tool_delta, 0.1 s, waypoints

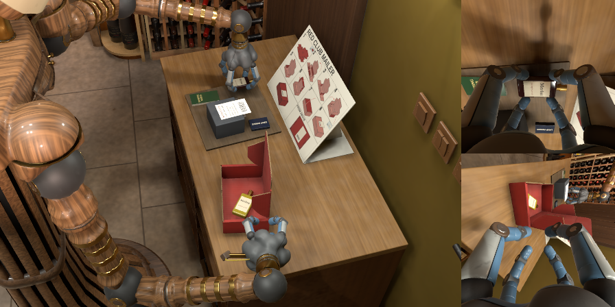R 90 1370 857, 0 50 87, 71 -61 35, 45, tips 0 -33 179, 33 0 178, 0 32 179, -33 0 179. L 27 1474 1597, 0 100 0, 51 0 86, 67, tips 0 44 178, 42 3 177, -3 -43 177, -43 -3 178. Base. Camera 2329, 0 77 64, 100 0 0

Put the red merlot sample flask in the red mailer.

R500500500499500500499t500500500i501500500m500500500r500500500 L497492435500500499485t500492497i488489495m510512496r514512495 B500500500
